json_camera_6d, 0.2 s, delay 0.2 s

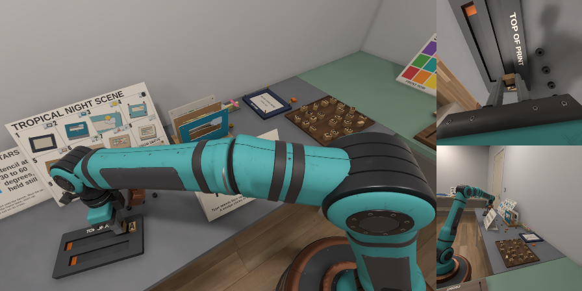R -287 230 602, 11 79 60, -25 -57 79, 24. Base. Camera 632, -6 -68 -73
{"arm": {"position": [-0.287, 0.230, 0.602], "rotation": [-0.963, 0.235, -0.134, -0.248, -0.565, 0.787], "gripper": 0.024}, "base": [0.000, 0.000, 0.000]}

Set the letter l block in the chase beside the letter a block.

{"arm": {"position": [-0.287, 0.234, 0.605], "rotation": [-0.963, 0.234, -0.136, -0.248, -0.564, 0.788], "gripper": 0.000}, "base": [0.000, 0.000, 0.000]}
